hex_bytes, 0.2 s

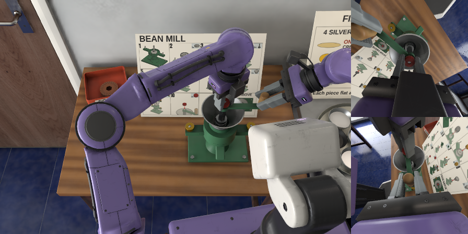R 216 713 506, -77 64 1, 1 0 100, 26. L 114 721 508, -1 100 0, -84 -1 -54, 26. Base. Camera 979, -2 84 54, 100 3 0

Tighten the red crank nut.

800800800800800800D318057FC8008027F2DB8FF4800800800
